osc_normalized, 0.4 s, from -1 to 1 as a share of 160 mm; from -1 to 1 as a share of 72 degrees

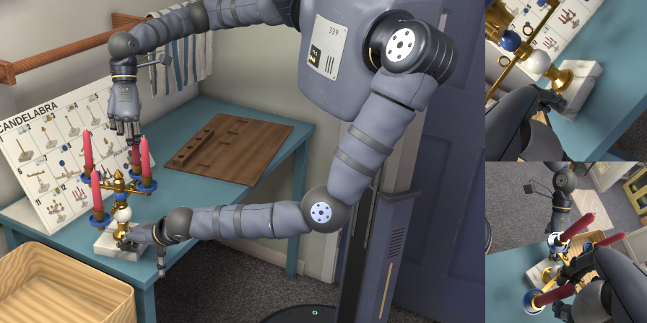R 490 -259 273, -5 -19 -98, 28 94 -20, 18, tips 15 30 124, 24 63 125, 7 63 125, -10 40 67, -22 39 60. L 522 -76 32, 16 -13 -98, -36 91 -18, 96, tips 15 12 123, 21 -102 125, 4 -106 125, -13 -107 122, -28 -104 102. Base. Camera 735 935 882, -36 -79 -49, -91 40 3

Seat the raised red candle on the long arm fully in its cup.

[0.003, -0.009, 0.004, 0.007, -0.003, 0.001, 0.74, 0.001, 0.027, 0.006, 0.001, 0.004, 0.001, -0.006, -0.012, 0.002, 0.000, 0.000, 0.000, 0.000, 0.000, 0.000, 0.000, 0.000, 0.000, 0.000, 0.000, 0.000, -0.80, 0.000, 0.000, 0.000, 0.001, 0.021, 0.008, 0.000, 0.000, 0.000, 0.000, 0.000, 0.000, 0.000, 0.000, 0.000, 0.000, 0.000, 0.000]
